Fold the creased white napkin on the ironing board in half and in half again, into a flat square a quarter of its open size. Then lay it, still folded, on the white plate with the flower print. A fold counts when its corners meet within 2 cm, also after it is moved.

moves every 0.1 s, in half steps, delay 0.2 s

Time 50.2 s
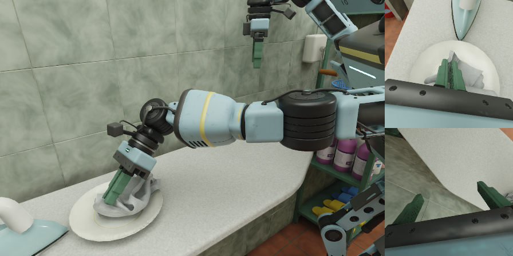C524 R549534445501600499482500402110e602477501 L452589356448570451444514581006e551544353

hold
hold
hold
hold
L508464506501500503500
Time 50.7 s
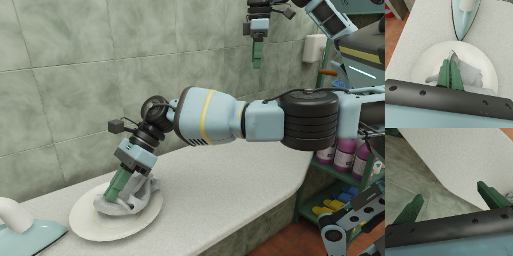C524 R549534445501600499482500402110e602477501 L452589356448570451444514581002e551544352

L519426511
L530408512503500503500
L536414512503500503500e508454453
L540416509502500505500e510454454
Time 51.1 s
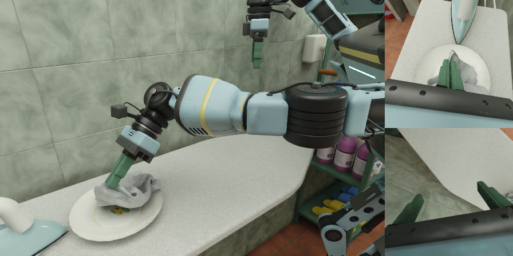C524 R549534445501600499482500402110e602477501 L456575358446569453444512582002e552538345

L541420510e514458460
L546422510503500503500
L550424510503500503500
L553424509503498503500
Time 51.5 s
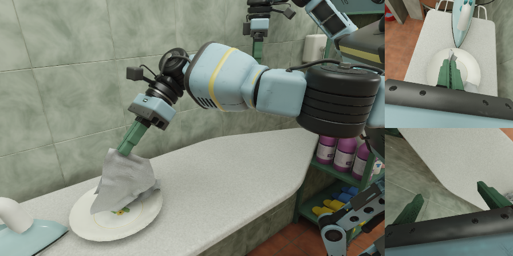C524 R549534445501600499482500402110e602477501 L465560360443568454444509582002e554529336

L555428510503498503500
L558430509502500505500
L560432508
L562434509501500503500
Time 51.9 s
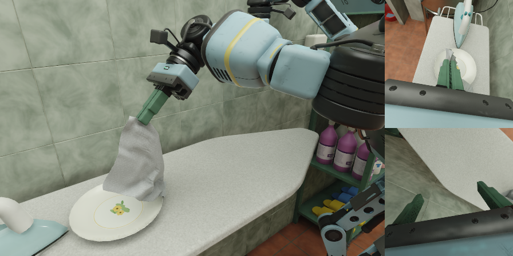C524 R549534445501600499482500402110e602477501 L476544362441567455443506582002e558523329

L565436508503500503500e519462478
L568438509503500503500e526446477
L571440509503500503500e532434479
L574446508503500503500e538430480
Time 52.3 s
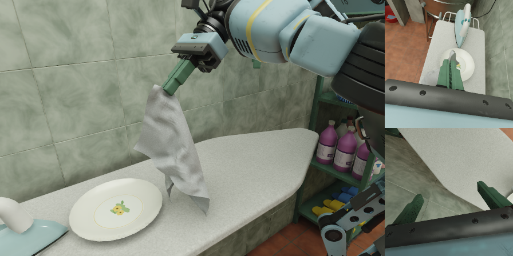C524 R549534445501600499482500402110e602477501 L491530364439565456444503583002e562514324

L574450508503500503500e541430484
L563466507e530454487
L546476506502498501500
L523490502
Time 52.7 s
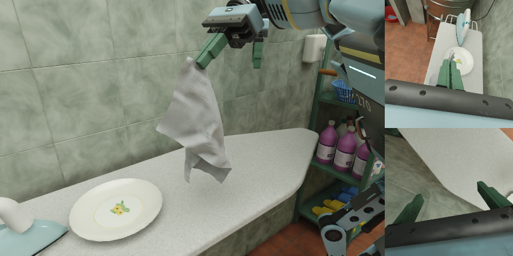C524 R549533445501600499482500402110e602477501 L506519366437564456444501583002e570501320

L506498501500500500500
hold
hold
hold
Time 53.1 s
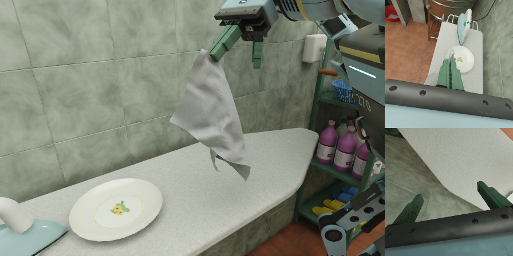C524 R549534445501600500482500402110e602477501 L509518366437564456443500582002e571500320

hold
hold
hold
hold
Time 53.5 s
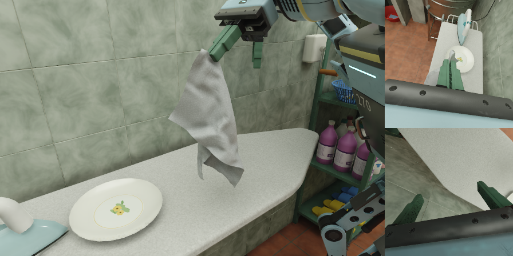C524 R549534445501600500482500402110e602477501 L509518366437564456443500582002e571500320

hold
hold
hold
hold
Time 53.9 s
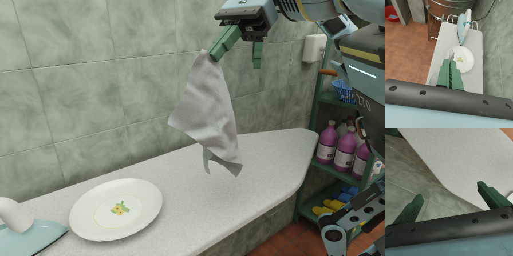C524 R549534445501600500482500402110e602477501 L509518366437564456443500582002e571500320

hold
hold
hold
hold
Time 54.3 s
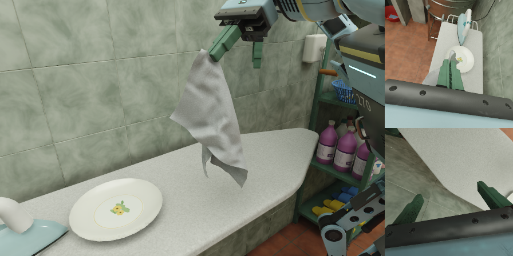C524 R549534445501600500482500402110e602477501 L509518366437564456443500582002e571500320

hold
hold
hold
hold
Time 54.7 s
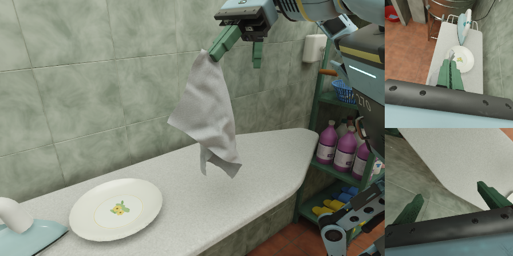C524 R549534445501600500482500402110e602477501 L509518366437564456443500582002e571500320

hold
hold
hold
hold
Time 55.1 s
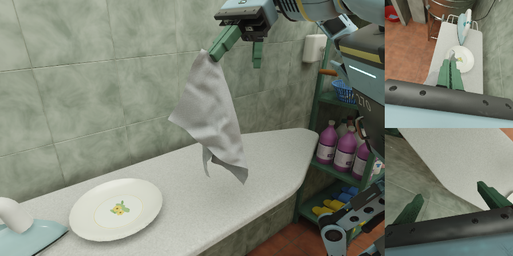C524 R549534445501600500482500402110e602477501 L509518366437564456443500582002e571500320

hold
hold
hold
hold
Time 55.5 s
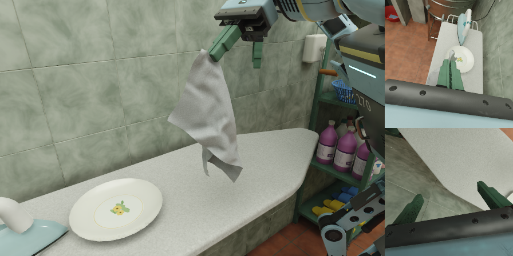C524 R549534445501600500482500402110e602477501 L509518366437564456443500582002e571500320

hold
hold
hold
hold
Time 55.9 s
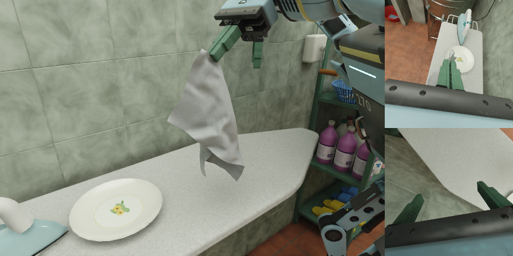C524 R549534445501600500482500402110e602477501 L509518366437564456443500582002e571500320

hold
hold
hold
hold
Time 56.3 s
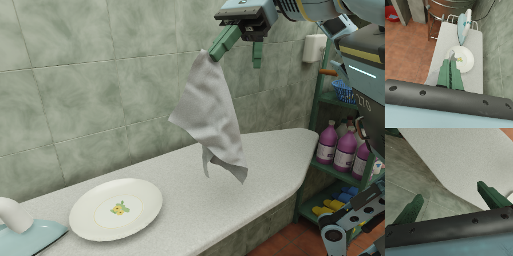C524 R549534445501600500482500402110e602477501 L509518366437564456443500582002e571500320

hold
R500502476499492511490e496504500
R499502449498482523480e491510500
R501504436497478530500e485516500
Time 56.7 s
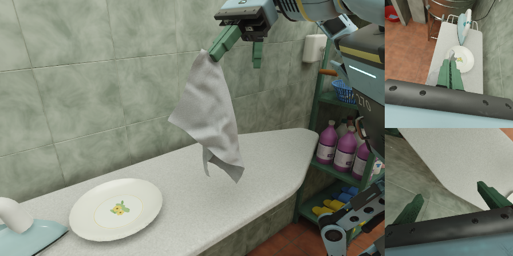C524 R549534441495600499486498401100e601477501 L509518366437564456443500582002e571500320

R499502436496480529487e480518500 L501498498
R498500437496480529500e479520497 L500498500
R500502438496478529490e477522494
R501504436496478527500e474526490
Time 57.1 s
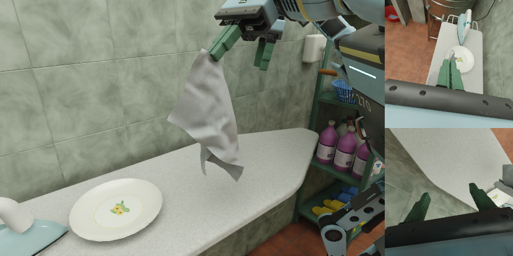C524 R549534430477597495500495400080e598480500 L509518366437564456443500582002e571500320

R501500436496480529490e473526487
R501502436496480529500e472530485
R501500436496478529500e479522479
R502500437496478527500
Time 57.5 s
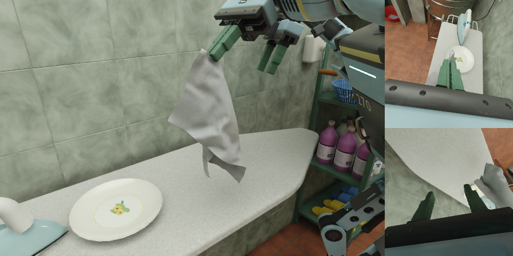C524 R549535416458590488517494402060e592486497 L509518366437564456443500582002e571500320

R502498437496480527500
R502498437497480530500
R502500439498480528500
R501500450496484522500
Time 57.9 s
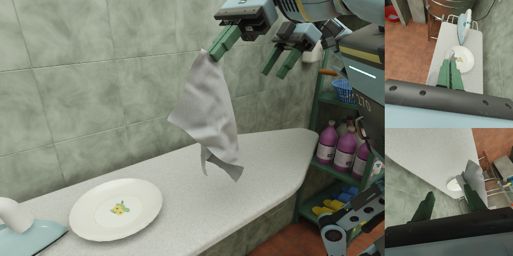C524 R550535403443579478533497405060e591487491 L509518366437564456443500582002e571500320

R501500465497488516500e494506484
R502500481498492508500e492510494
hold
hold
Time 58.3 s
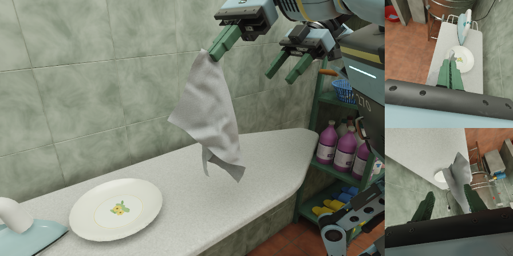C524 R550535394436571471542500409060e590487487 L509518366437564456443500582002e571500320

hold
hold
hold
hold
hold
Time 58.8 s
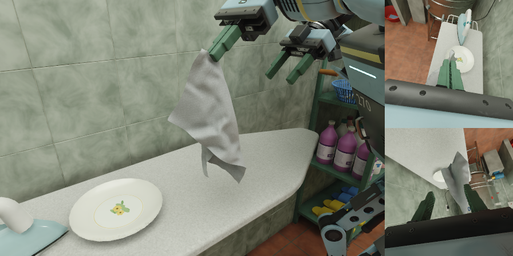C524 R550535394436571471542500409060e590488487 L509518366437564456443500582002e571500320

hold
hold
hold
hold
hold
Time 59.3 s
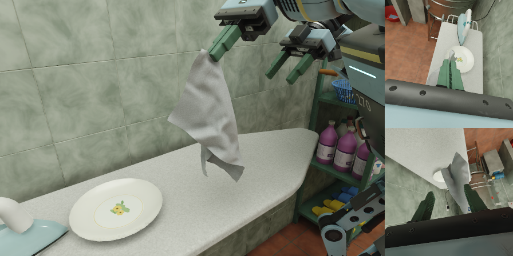C524 R550535394436571471542500409060e590488487 L509518366437564456443500582002e571500320

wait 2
R525514518504506486490 L511500518508500488500
R548532535508514473480 L523500535517500477500
R550550540510516469500 L528500544520500472500e497480525
R539566531511516467490 L528500544520500472500e502474525
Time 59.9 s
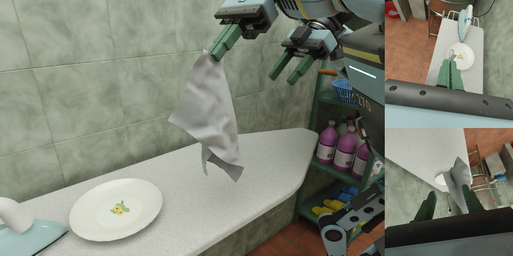C524 R555538398442578476537499407040e590487488 L511518370443572460443500582002e570500322

R526576521511514467500 L526500543520500472500e499480526
R516580514509514467500 L527502541520500472500e495490524
R507578510509516467500 L529504542519502473500e497490521
R502574505511516467500 L532506541518502475500e501486518
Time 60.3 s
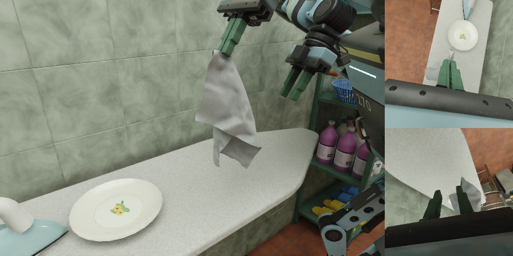C524 R561553403460591487526498404030e586493486 L517518379460587472443500582002e569495328

R496560498508512473500 L533506539518500475500e496492518
R495544496507508481500 L533508539519500473500e492500516
R495522496 L532508541517500473500
L529514538515500476500
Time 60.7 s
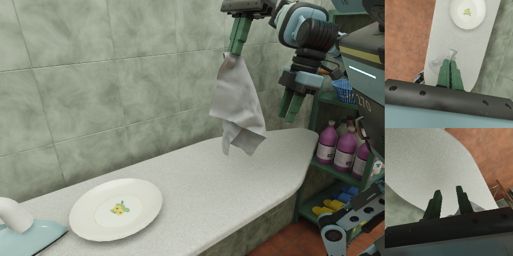C524 R561566404479598496517500401030e581502481 L524520388477596484443500582002e569494331

R499498502500500500500 L511544518511500485500
L490572498504500495500
L472578480
L463566474498500504500e492532479
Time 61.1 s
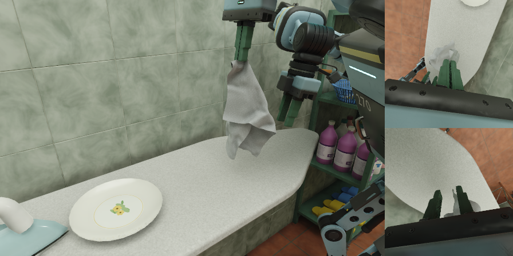C524 R561567403480598497517500401030e581502481 L526531392489599492443500582002e566499331

L462558473496500505500e495526482
L462556473496500505500e496524485
L453560467497500507500e496530480
L445564461496500509500e495530482
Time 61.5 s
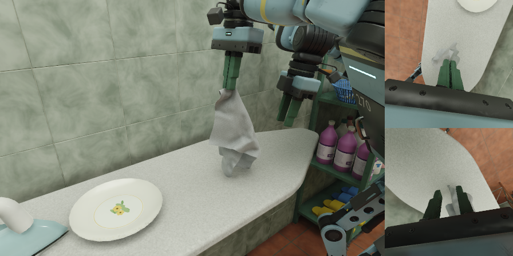C524 R561567404480598497517500401030e581502481 L519542387486599490443501582002e564506327

L443564461493500510500
L443562461493500510500
L441562462493500510500
L440562459492500512500
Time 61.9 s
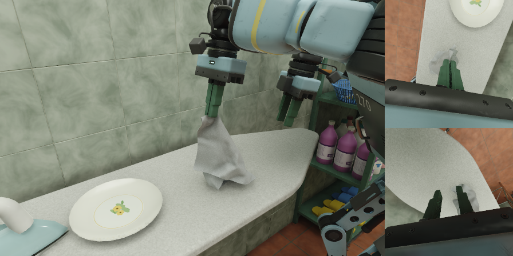C524 R560567404480598497517500401030e581502481 L507556378480597486443500582002e563512324

L440564459492500512500
L443558461493500510500
L465536475
L488512492
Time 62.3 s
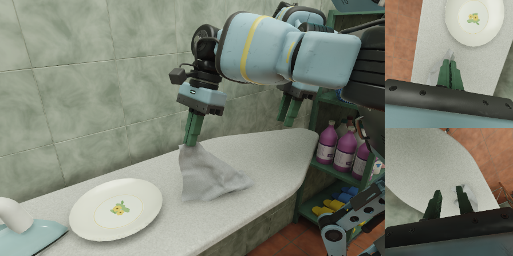C524 R560567403480598497517500401030e581502481 L493570369473594480443501582002e561519323

hold
hold
hold
hold
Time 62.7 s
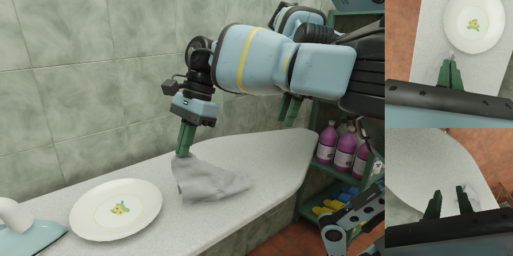C524 R561567404480598497517500401030e581502481 L492571368472594480443501582002e561520323

hold
hold
hold
hold
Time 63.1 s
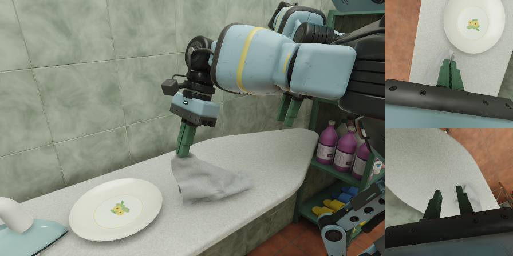C524 R561567404480598497517500401030e581502481 L492571368472594480443501582002e561520323

hold
hold
R468520492499488502530
R435540483498476504540
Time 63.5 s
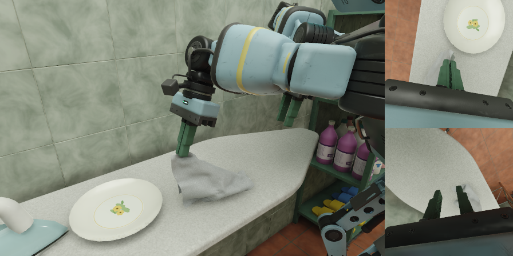C524 R560567404480598497517500401030e581502481 L492571368472594480443501582002e561520323

R421548479498472504540
R421546479498470504540
R423546480498470504536
R427546482500472504500
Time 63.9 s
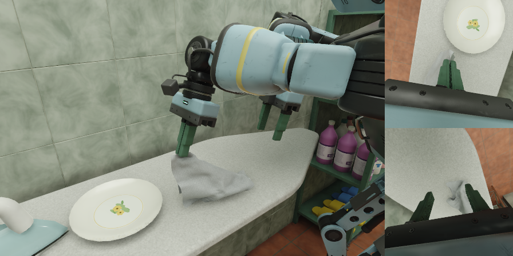C524 R545576399479597492535500406079e577512477 L492571368472594480443501582002e561520323

R440538483498476504500
R456526486498482504500
R477512494
hold
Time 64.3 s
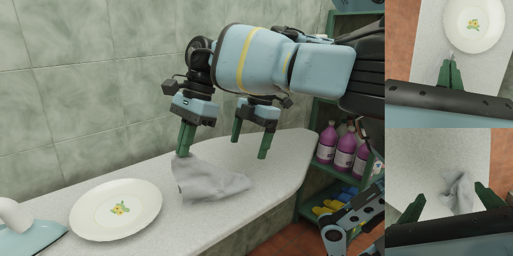C524 R532584396479597487551500414101e576522473 L492571368472594480443501582002e561520323

hold
hold
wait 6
R495516502500498500473
R488532501498496499460
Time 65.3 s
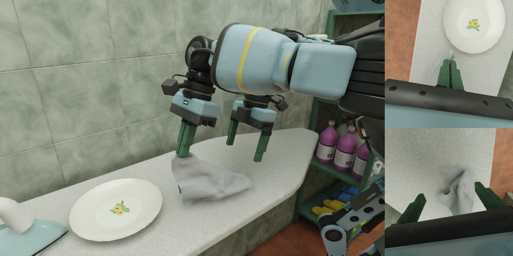C524 R532585396478597487552500415101e576522472 L492571368472594480443501582002e561520323

R488542501498496499460
R490540502498496499460
R493540501498496499467
R493540501496498498500
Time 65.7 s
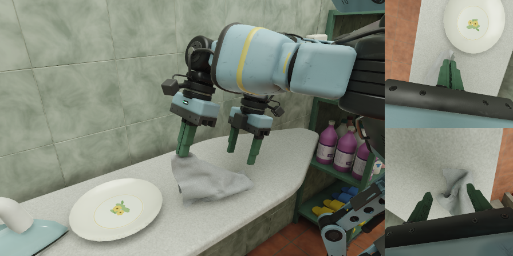C524 R530591396479597486554499416056e575527472 L492571368472594480443501582002e561520323

R496540500496496498500
R497540501
R500538500
R500530500
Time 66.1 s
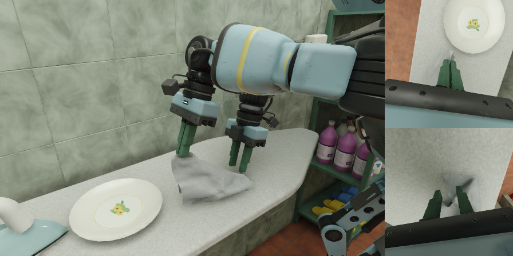C524 R528600396481597483556497417030e574533472 L492571368472594480443501582002e561520323

R500518500
hold
hold
L498502499
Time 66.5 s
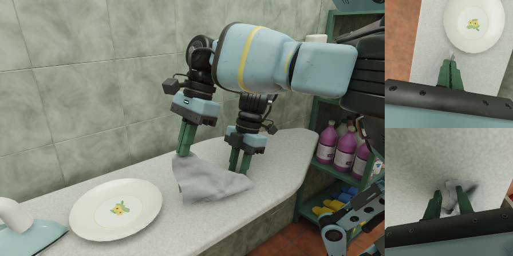C524 R528603396480596483556497417030e574535472 L493570369472594480443500582002e561520323

hold
R501514498501500498492
R502514496
R506512492498498499490
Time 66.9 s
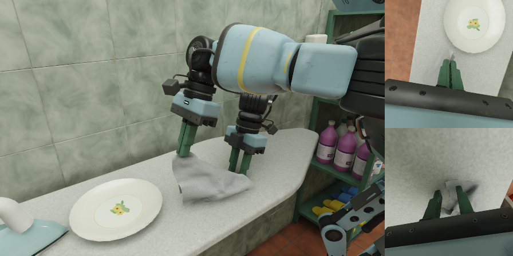C524 R528603396480597483556497417025e574535472 L493571369472594480443501582002e561520323

R507512490
R506512492500500500492
R508512488501500498493
R504512495503500499495
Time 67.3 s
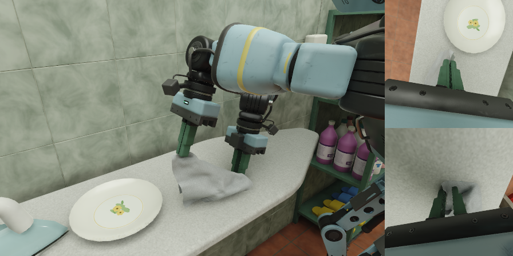C524 R530603395480596482557496418005e574535471 L493571369472594480443501582002e561520323

R506512492
R506512492
hold
R506498496
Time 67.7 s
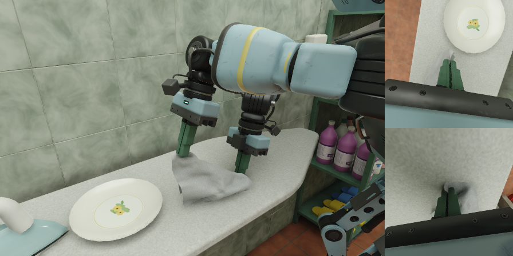C524 R530603394480597483557497418002e575535470 L493571369472594480443501582002e561520323

R509464500
R507442503
R505456503
hold
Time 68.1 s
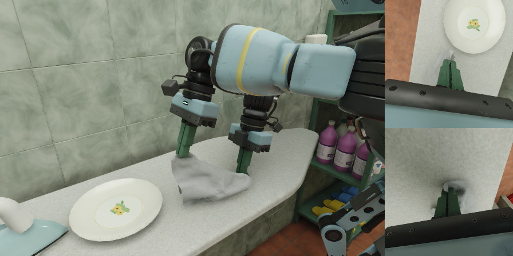C524 R531597394481597483557497418002e575531472 L492571368472594480443501582002e561520323

R498500499
hold
hold
hold
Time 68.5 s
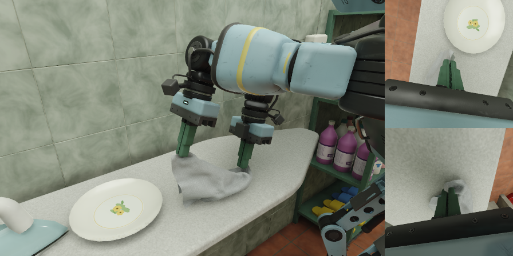C524 R531595394481597483557497418002e575530472 L492571368472594480443501582002e561520323

R508468506500508500500e503468508 L516480490501504498500
R514436513500516500500 L532460478502508496500
R517420515502520501500 L542450471503508497500
R519422511502520501500 L543452474503508495500
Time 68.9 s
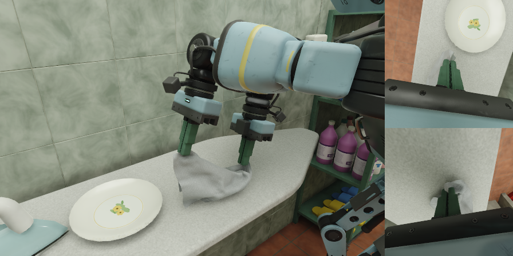C524 R533588395480597484552497415002e575524473 L496566366473594482446501584002e563519319

R516424514502518501500 L539454474503510495500
R515424516501518498500 L539454474503510495500
R517424515501518498500 L539452472503508495500
R518422513502520501500 L541452473503508495500
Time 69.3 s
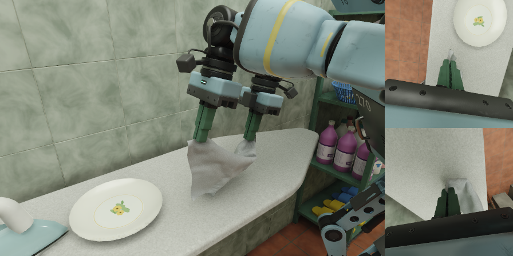C524 R537572398477597488540498408002e577513476 L505556361474596485452500588002e569516311

R518424513502520501500 L540454475502510496500
R517424515502518501500 L539454474502510496500
R517424515503518499500 L539452472503510495500e529484476
R516424514501518498500e523452497 L539452472503510495500
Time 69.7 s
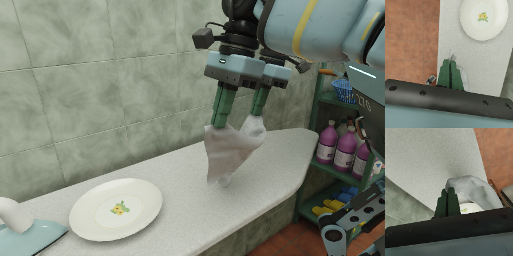C524 R541555401475597492526499404002e581503477 L513546355476596489458500591002e575514305

R516422514500520500500e525452498 L541452473503508495500
R516424514502518501500 L539454474503508495500
R515442511502514501500 L532464479500508496500
R510458507500512500500 L522474486499506497500
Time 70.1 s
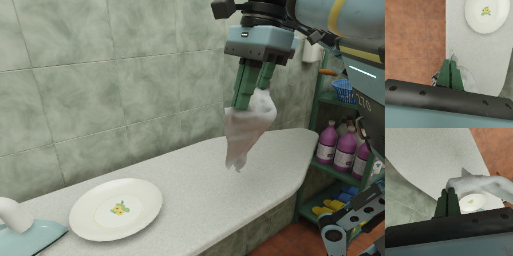C524 R545536404475597497512500401002e586494477 L523534348480598492465500594002e581512300

R504476506 L510486492501502498500
L503496497
R498500499
hold
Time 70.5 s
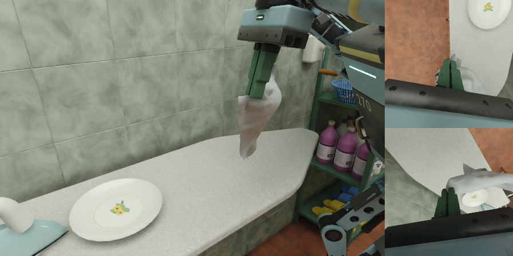C524 R546532405475597498508500400002e588491477 L525532347480598493466500594002e583511299

hold
hold
hold
hold
